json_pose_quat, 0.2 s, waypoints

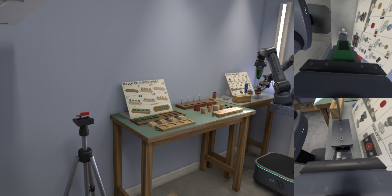R 439 -126 89, -1 82 -57, 100 2 0, 39. L 437 -59 284, 0 0 -100, 100 1 0, 42. Base. Camera -902 2296 548, 81 -54 -23, -55 -84 2
{"right": {"position": [0.439, -0.126, 0.089], "rotation": [0.330, -0.623, -0.632, -0.322], "gripper": 0.039}, "left": {"position": [0.437, -0.059, 0.284], "rotation": [0.002, 0.702, 0.712, 0.002], "gripper": 0.042}, "base": [0.000, 0.000, 0.000]}

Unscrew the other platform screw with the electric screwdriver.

{"right": {"rotation": [0.328, -0.624, -0.632, -0.323], "gripper": 0.028}, "left": {"position": [0.437, -0.059, 0.277], "rotation": [0.002, 0.704, 0.711, 0.000], "gripper": 0.030}, "base": [0.000, -0.001, 0.000]}
